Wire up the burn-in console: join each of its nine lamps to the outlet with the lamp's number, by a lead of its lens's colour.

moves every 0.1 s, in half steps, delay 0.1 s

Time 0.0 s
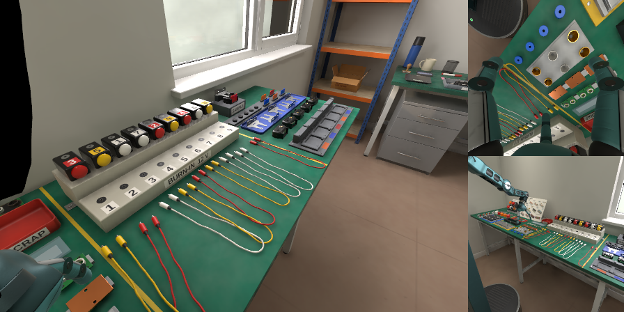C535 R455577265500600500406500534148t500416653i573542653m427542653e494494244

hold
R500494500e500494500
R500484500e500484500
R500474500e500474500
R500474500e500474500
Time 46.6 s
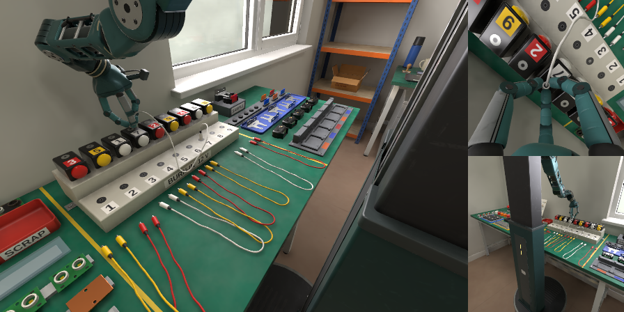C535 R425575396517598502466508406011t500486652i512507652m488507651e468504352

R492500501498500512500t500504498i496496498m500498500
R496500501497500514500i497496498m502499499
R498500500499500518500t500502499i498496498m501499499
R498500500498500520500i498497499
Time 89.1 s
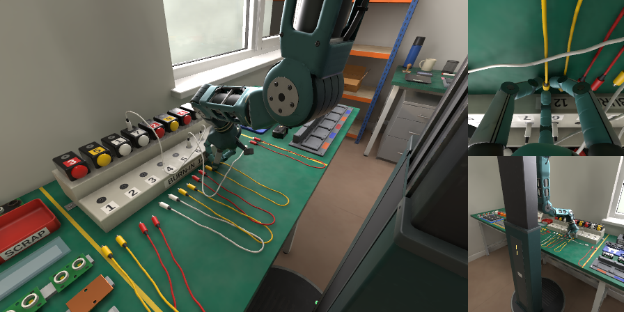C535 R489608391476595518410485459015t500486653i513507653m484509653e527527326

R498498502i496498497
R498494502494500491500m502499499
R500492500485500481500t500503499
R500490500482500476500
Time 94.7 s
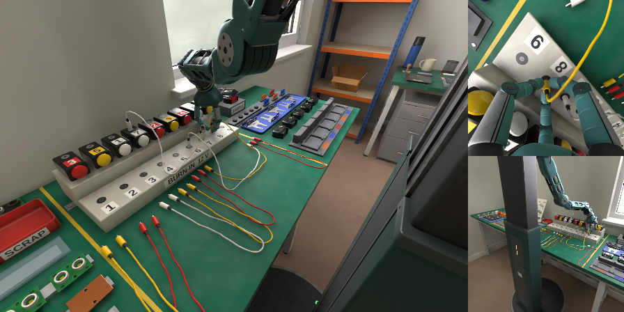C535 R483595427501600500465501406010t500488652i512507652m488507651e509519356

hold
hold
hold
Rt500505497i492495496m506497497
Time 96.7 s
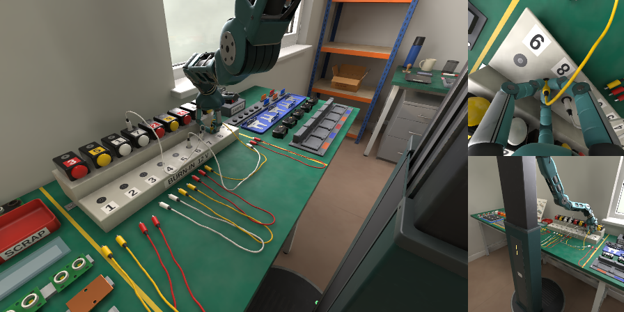C535 R483597427500600501465501406006t500489651i510506651m491505649e509518357

Rt500499500i500500499m500500499
Ri501500500m499500500
Rt500499500m499501500
R500502500t500499500i501501500m498501500
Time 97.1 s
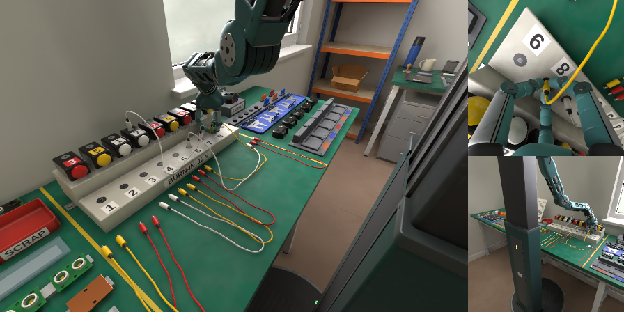C535 R483597427500600500465500406010t500487651i512507651m489506649e509518357

Rt500499499
Rm499500500
R500498500i500500499m501499500
R502492500
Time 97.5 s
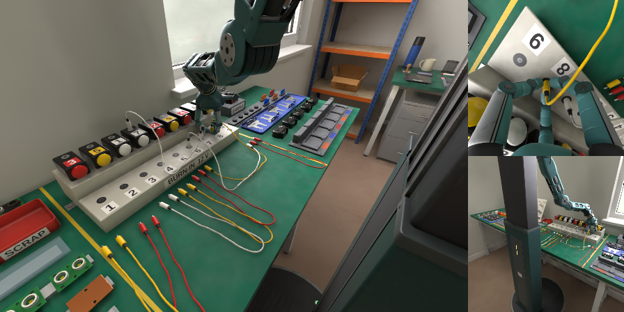C535 R482598427500600500465500406012t500486650i514508651m488507649e509518357

R502486500
hold
R500496498
hold
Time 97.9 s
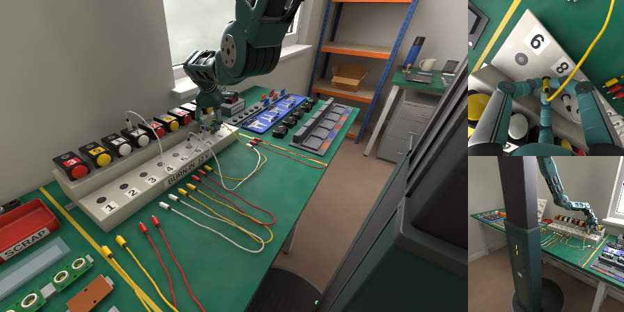C535 R483596427500600500465500406012t500486650i513508650m489507650e509519356

Rm501499499
hold
hold
hold
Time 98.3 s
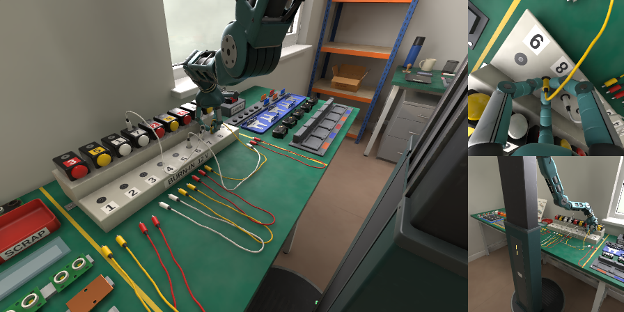C535 R483596427500600500465500406012t500486650i513508650m489506649e509519356

R502500500m501499499
hold
hold
hold
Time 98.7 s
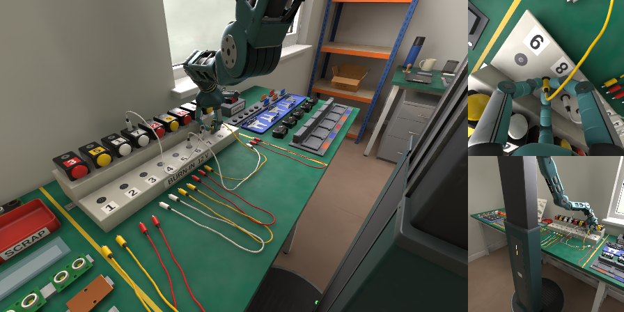C535 R483596427500600500465500406012t500486650i513508650m489506649e509519356

Rt500501502i500500502m494503503
hold
Rt500502502i499499502m495503503
Rt500503500i497498500
Rt500501500i498499500
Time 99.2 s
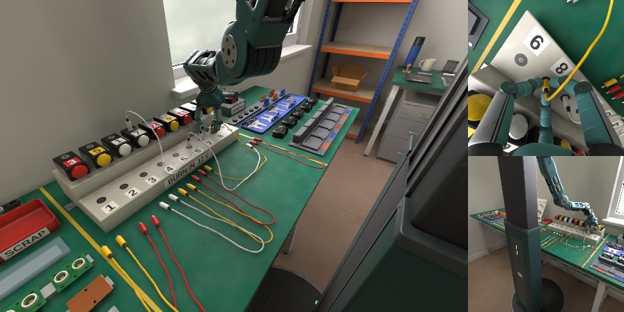C535 R483596427500600500465500406015t500487653i513508653m483510652e509519356

Rt500513493i484491490m516491491
Rt500524484i471483477m530483478
Rt500521486i475486480m524486482
Rt500521487i476486481m521488485
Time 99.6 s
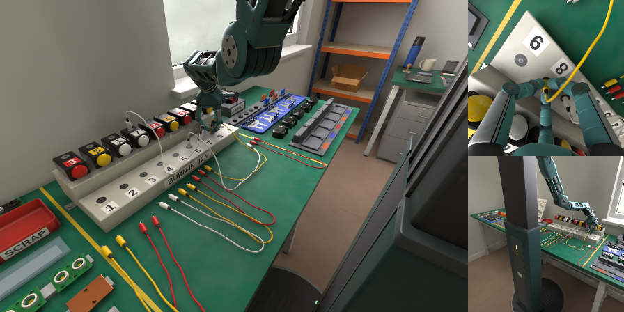C535 R483596427500600500465500406006t500489651i510506651m489506649e509519356

Rt500522486i474485479m523487483
hold
R498500498t500524485i472484477m525485481
R496502497t500526482i469482472m528483477
R496506497t500529478i466480467m531482472
R498512498t500531477i465479465m533481470
R496518497t500530477
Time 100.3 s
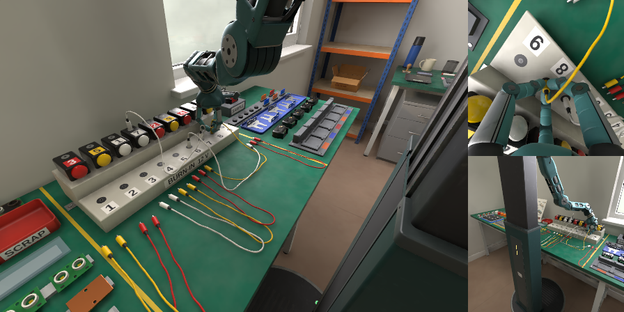C535 R483596427500600500465500406005t500490651i509505650m489506649e509519356

R496520497
hold
hold
R496508497
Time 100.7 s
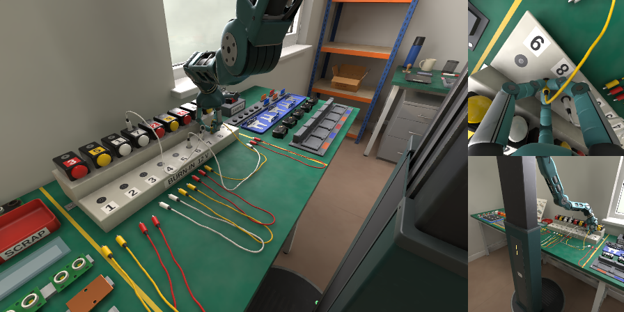C535 R483597427500600501465501406005t500491650i509505650m489506648e509518357

R496498497
R496496497
hold
hold
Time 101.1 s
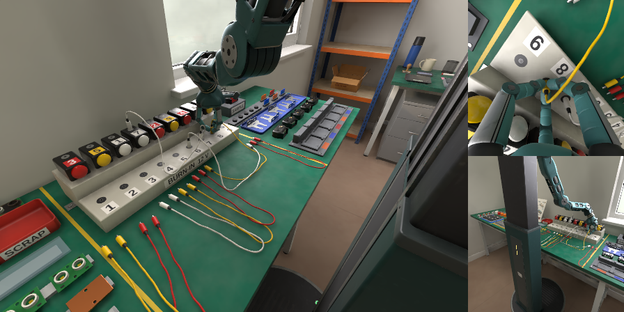C535 R483596427501600500465500406005t500490650i509505650m489506649e509519356

R498498498t500528480i467481469m531482473
R500500500t500520488i476486481m523487484
Rt500507497i491495495m508495496
Rt500499500i500500501m501500500
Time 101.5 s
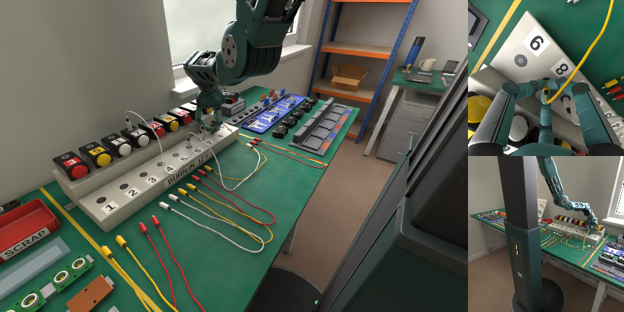C535 R483596427500600500465500406006t500490651i510506650m489506649e509519356

Ri501500500m499500500
Rt500499499i501500499m499501499
Rt500499499i501501499m499501499
Rt500493500i505503500m495503501
Rt500490501i508505501m491505502
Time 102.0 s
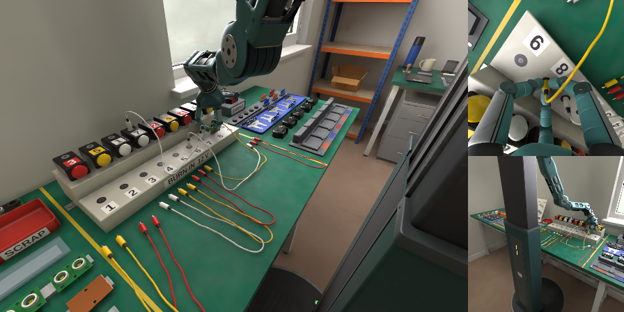C535 R483596427500600500465500406012t500487651i512507650m487508649e509519356

Rm493504502
Rt500496501i504502501m496502502
R502492500i502501501m500500502
R500460500
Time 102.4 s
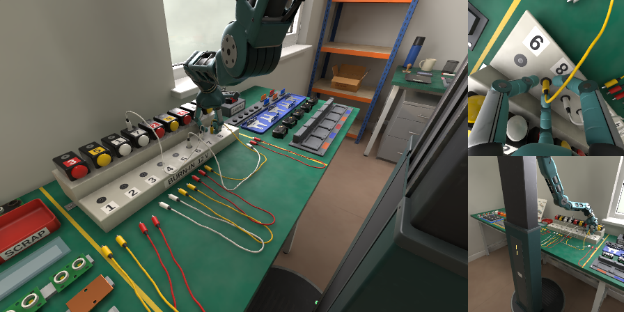C535 R483596427500600500465500406029t500477652i519511652m479512652e509519356

R502428498500502500500t500502500i499499500
R511422494500508500500t500504500i496498500m504497500
R524440490500516502500t500504500
R535466488500526502500t500501500i499500500m502499499
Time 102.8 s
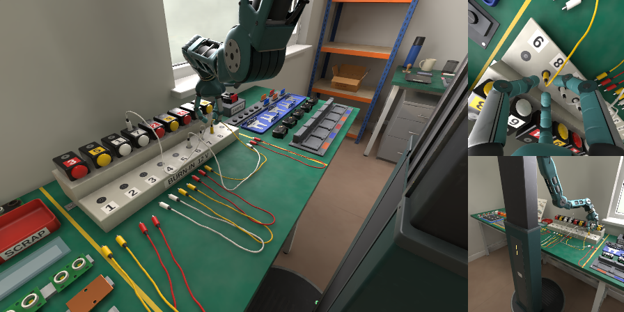C535 R485583426500600500462500408024t500480652i518510652m482510653e512521353

R541486487500532500500t500508496i490494495m511494494
R543500485500534500500t500501500i499499500m501499500
R543504485500536502500t500505498i493496497m507496497
R546506484500536502500t500511495i486492492m514492492
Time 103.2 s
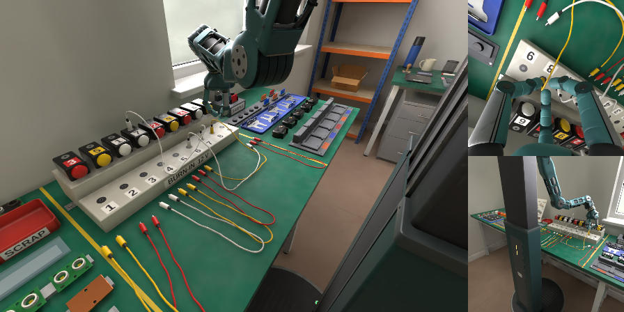C535 R493580424499600501442500418013t500484651i513507650m488507650e515522350

R545510486502536500500t500498502i503502502m497502502
R543518489502536500500
R542526495500536500500
R538536501500536502500t500497501
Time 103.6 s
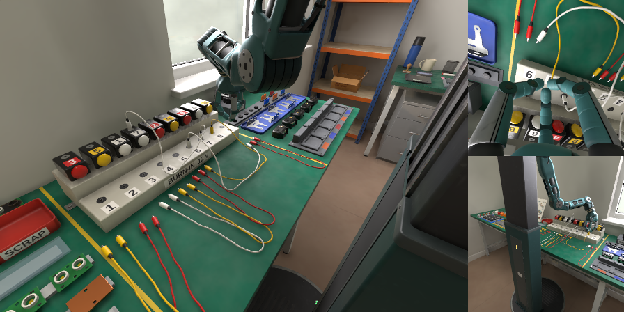C535 R502583421498600502423500436014t500484652i513508651m487508651e517523349

R536544504500536502500
R536548504500534502500
R535548506500534502500
R535546508502536502500
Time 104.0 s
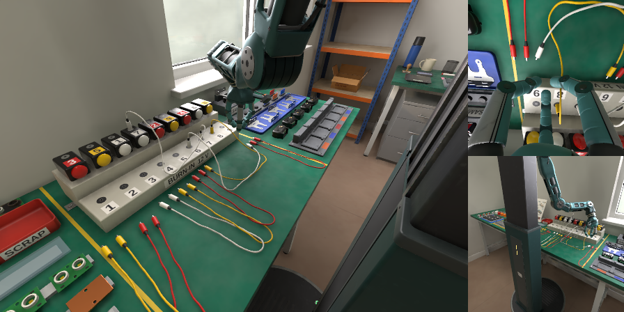C535 R509592422497600502410498457018t500482653i515509652m485509652e518522353

R531544508502534502500
R520528504500522500500
R508512501
hold
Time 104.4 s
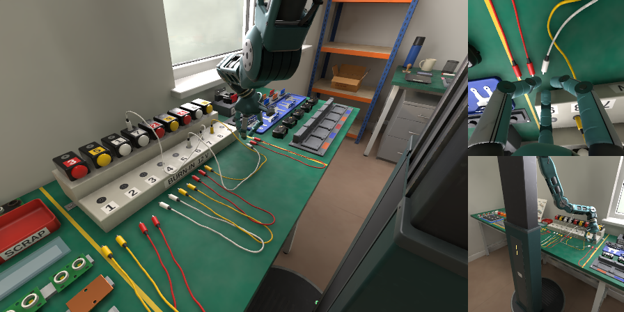C535 R515600423496600503403497476018t500482653i515509652m485509652e518520357

hold
hold
hold
R508508491507508505500
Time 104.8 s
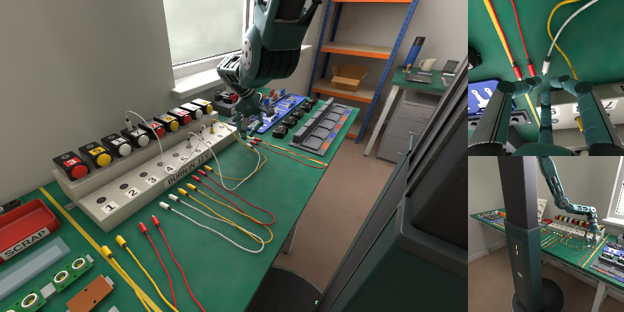C535 R515600423497600503403497475018t500482653i515509652m485509652e518520357

R513514484514516511500
R516518479518520513500
R516518480518520513500
R518520479518520515500
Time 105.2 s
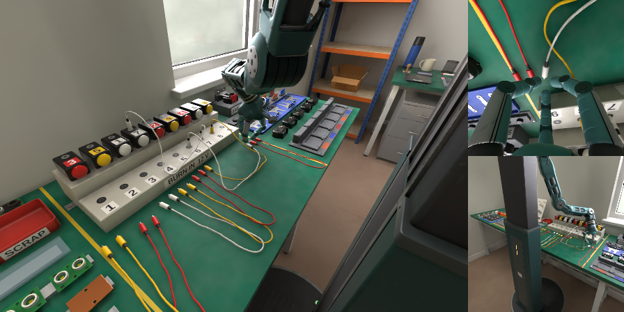C535 R517602420490599514401492485018t500482653i515509652m485509652e522524348

R515520482516518513500
R510518490
R503516496504504503500
R498514502
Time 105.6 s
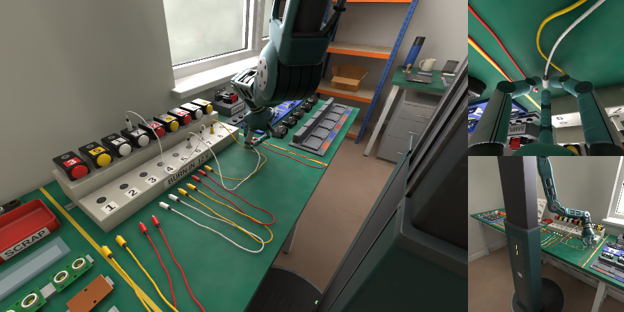C535 R519606418485596523401486494018t500482653i515509652m485509652e524525343

R497510506
R495508505
R495506505t500503500i498499500
R495502507t500505500i496498500
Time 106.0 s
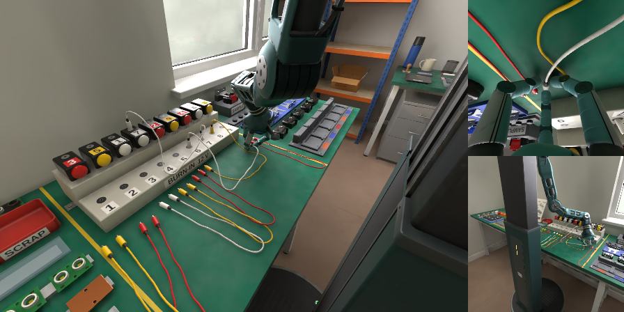C535 R519608418485596524401486495019t500482653i515509652m484509652e524525344

R497502506502500500500t500505500
R497502504506500503500t500504500i496498500m499500500
R498500502507500505500t500504498i495497497m505497498
Rt500504498i495497497
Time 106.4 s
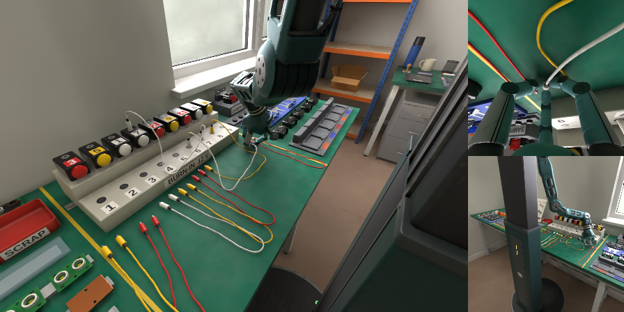C535 R518608420484595526401485494014t500487653i513507653m484509652e524525344

R499498504500500500500m506497498
R497494504489500494500
R497492506480500488500
R495490507475500483500
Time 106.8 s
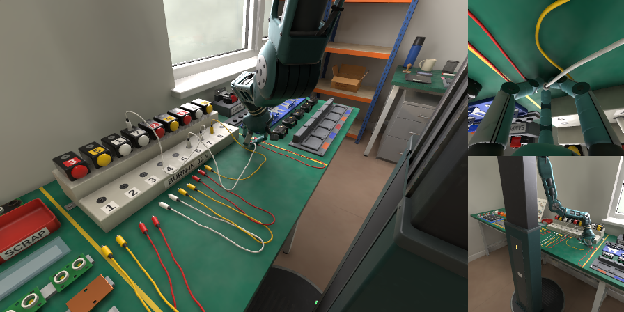C535 R518607420485596523401486495011t500487652i512507652m487508652e523524348

R495490507475498483500
R495490507475500483500
R497492508474500485500
R497494506484500489500
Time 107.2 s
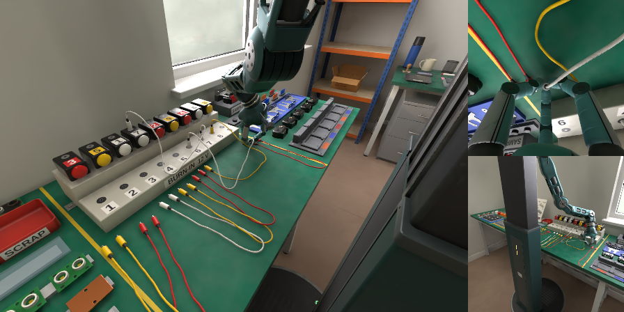C535 R517606421495600507400496496011t500487652i512507652m487507652e519520358

hold
hold
R500498498
hold
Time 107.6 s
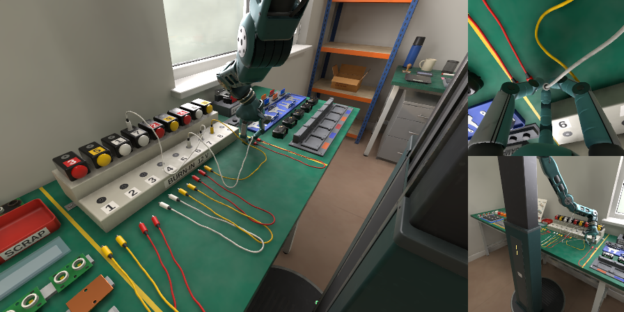C535 R517605421500600500400500496011t500487652i512507652m487507652e516516365

hold
hold
hold
hold
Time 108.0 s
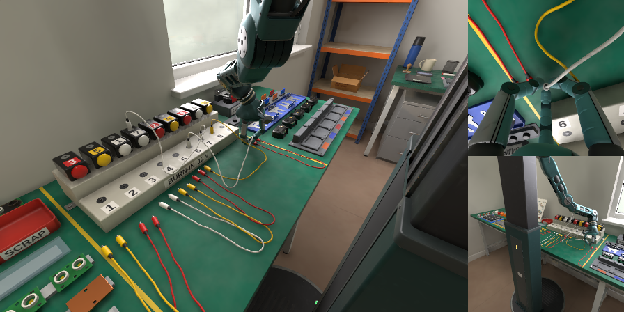C535 R517605421500600500400500496011t500487652i512507652m487507652e516516364

R500472498500484500500
R496444497500470500500
R490430498500462500500
R482434501500462500500
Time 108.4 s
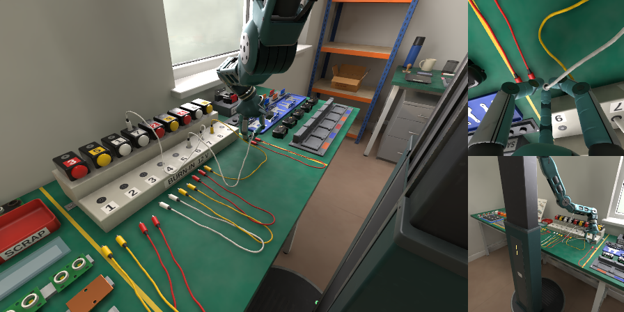C535 R517598421500600500401500483011t500487652i512507652m487507652e518520357

R470440507498460500500t500504498i495497497
R459446513498460500500i495497498
R452452520500462500500
R450454519500462500500t500503499i496498499
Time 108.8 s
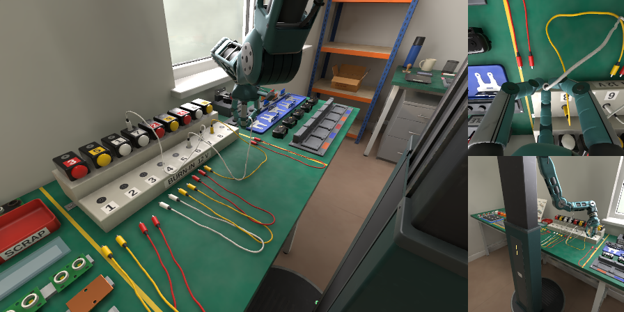C535 R510586423500600500410500456011t500487652i512507652m487507652e517521354

R448454519500462500500i496498498
R446456519500462500500
R443462522500462500500
R441468524500460500500
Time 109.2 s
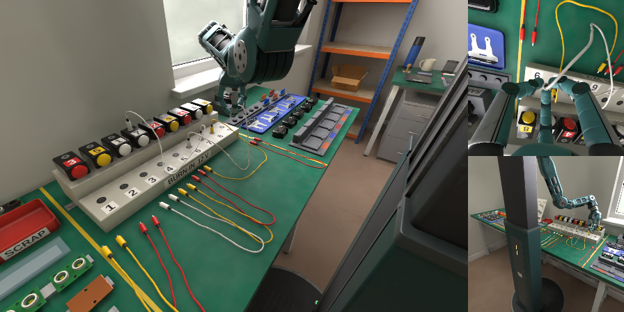C535 R499577427501600500425500434011t500487653i512507652m488507651e513520356

R438472525500460500500
R438474527500462500500
R438476527500462500500
R438480529500462500500
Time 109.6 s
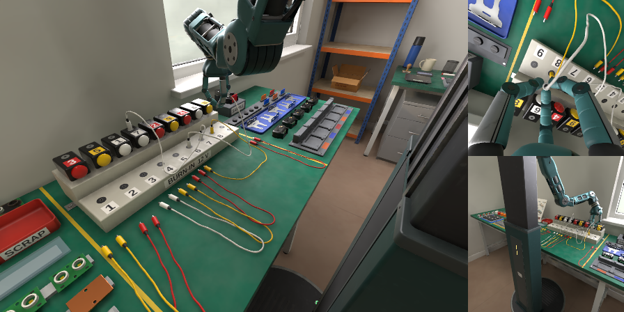C535 R487571432501600500446501416011t500487653i512507652m488507651e508517360

R430488536500464500500
R421496545500464502500
R413506551500466502500
R415514552500468500500t500504498i495497498
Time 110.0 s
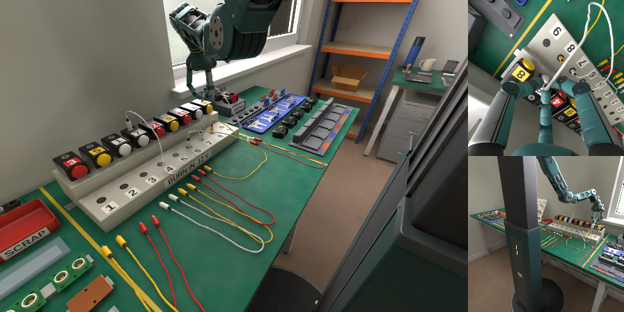C535 R472569440501600500470500404011t500487653i512507652m488507651e500509369

R445520533502480500500t500505498i494497497
R477520512
R500516498m504498498
Rt500503498i496497498m503498499
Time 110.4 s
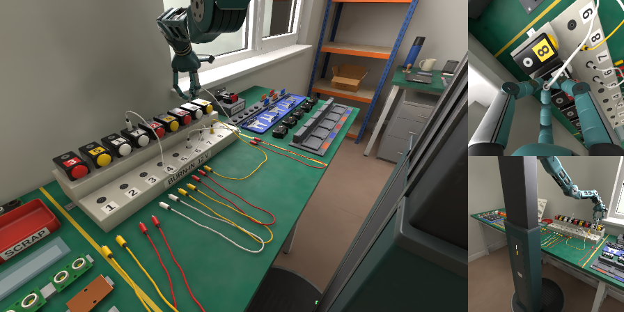C535 R462573446502600500482500402010t500488653i512507652m488507651e495502374

hold
hold
hold
hold
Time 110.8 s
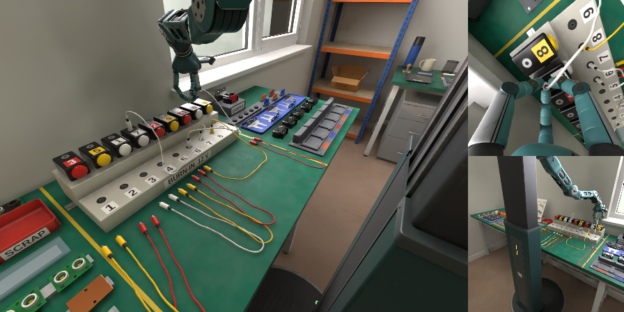C535 R462573445501600500482501402010t500487652i512507652m488507652e495503374

R498504500
R496508499
R494510499
R494508499
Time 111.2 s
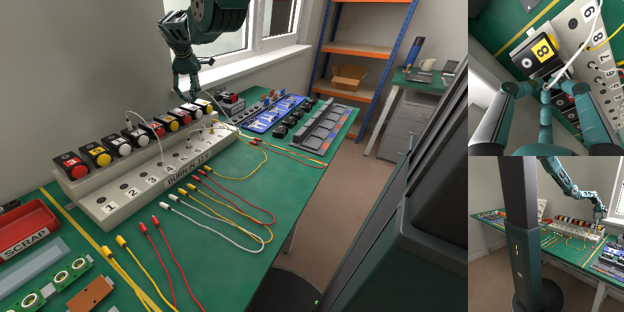C535 R462574445501600500482501402010t500487652i512507652m488507652e494502375

R492504499
R492502497
R491500496
R491500496
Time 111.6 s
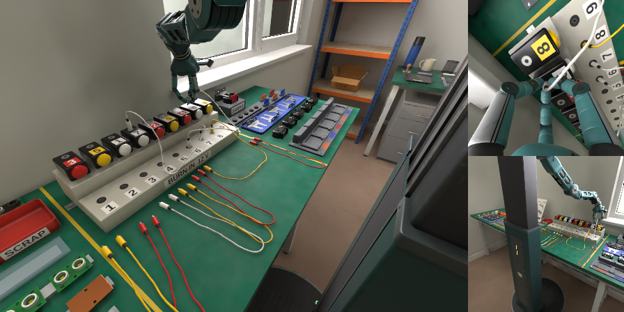C535 R461575445501600500482501402010t500487652i512507652m488507652e493501375

R491500496500500502500
R491500496
R494500497498500502500
hold
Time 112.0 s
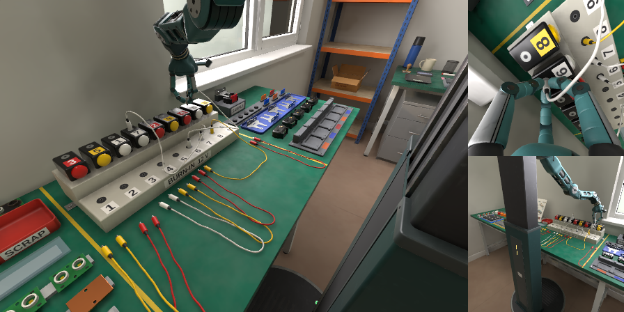C535 R459575444500600500482500402009t500488652i512507652m488507652e492501375

hold
hold
hold
R498502500t500507497i491495495m507496496
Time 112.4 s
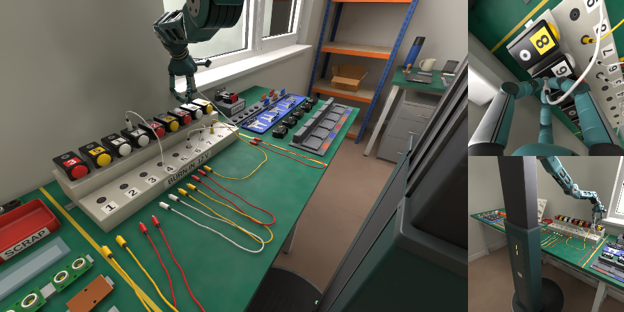C535 R459575444500600499482499402009t500488652i512507652m488507652e492501375

R498502502t500512495i485491491m513492492
Rt500515492i480488487m518490488
R498502502t500515492
R498506500
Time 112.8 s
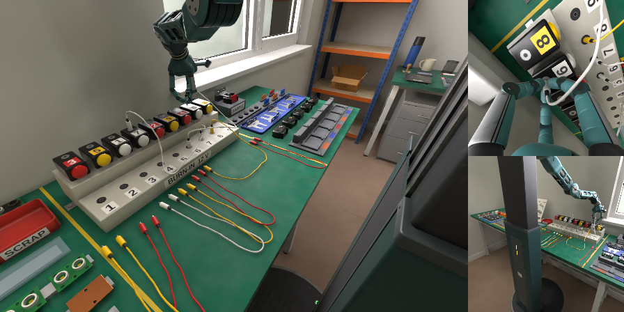C535 R459575444500600499482499402006t500489651i511506652m490506651e492500376

R498508500t500516491i479488486m518490488
R498514500t500518489i477487483m520488485
R498520500t500520488i474485481m523487483
R498524500t500520487i473485480m524486482
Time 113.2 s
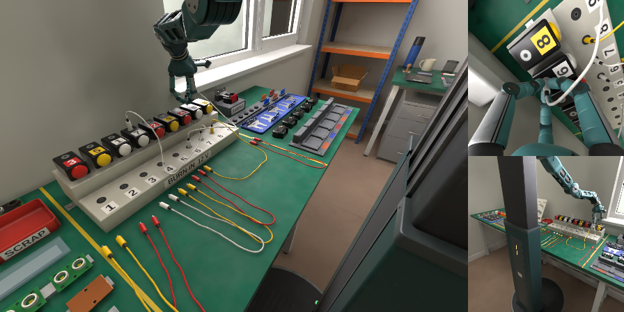C535 R459576445500600500482500402006t500490651i511506651m490506650e491499376

R498526498
R498522498
hold
hold
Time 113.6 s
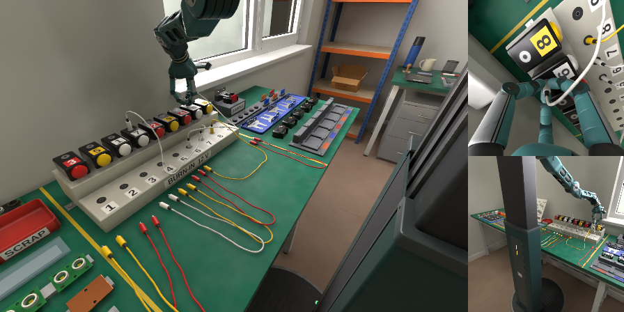C535 R459577445500600500482500402005t500490651i511506651m490506650e490497378

R496508499
R496498497
R498496498
hold
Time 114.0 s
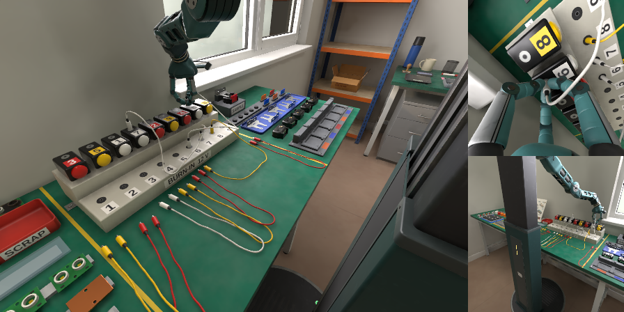C535 R459577445500600499481499402006t500490651i510506651m490506650e492499376

hold
hold
R498498500t500516491i479488485m519489487
R500500500t500511494i485492491m513493492
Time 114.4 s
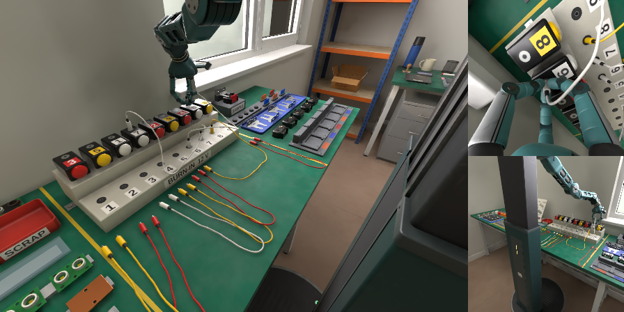C535 R459577444500600499482499402006t500490651i510506651m490506650e492499376

Rt500504499i495497498m505497498
Rt500499500i499500500m499500500
Ri501500500
Rt500499499i501501499m499501499
Rt500498499i501501499m499501499
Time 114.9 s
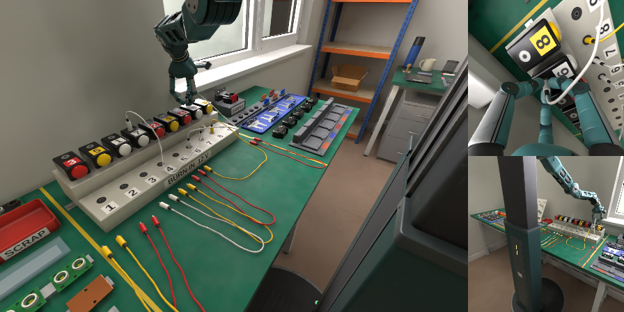C535 R459577444500600499482500402010t500487652i512507652m488507651e492499376

Rt500494500i505503500m495503500
Rt500491501i508504500m492504501
R502500500i506503501m494503502
Rm496502502
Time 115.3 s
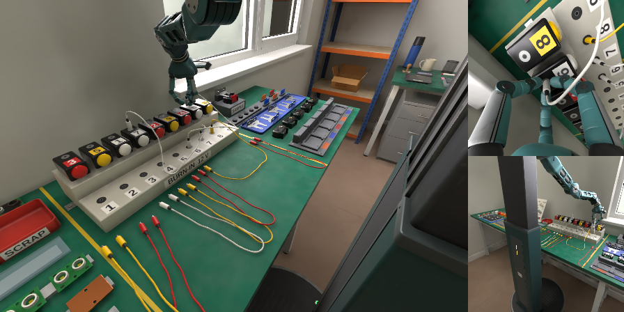C535 R459577444500600499482499402020t500482651i517510652m484509651e492499376

R500494502t500498501
R500458502
R502422498t500502500i498499500m502499500
R514416480502508500500t500503499i497498499m503498499
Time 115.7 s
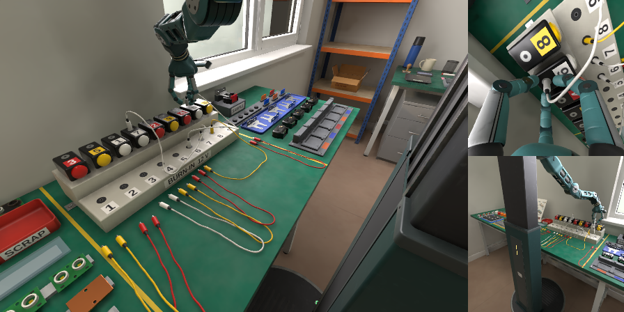C535 R459572445500600500481500402029t500477653i520511652m480511653e493502374

R528434458500518500500t500510496i488493494m513493494
R544468437500528502500t500503500i497498500m503498500
R554494424500534502500t500506498i492496497m508495497
R562510416500538500500t500497502i504502503m496502503
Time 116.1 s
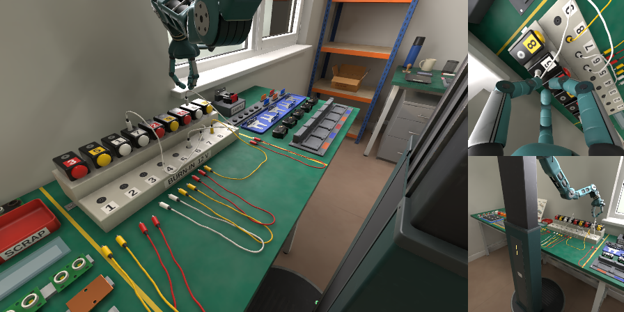C535 R464560438499600501471500404012t500484650i512507649m488507650e497509367

R560512415500540500500t500504499i496497498m505497498
R554518414500540500500t500497502i504502503m495503503
R544524413498538502500i503502502m496502502
R537532409498538502500
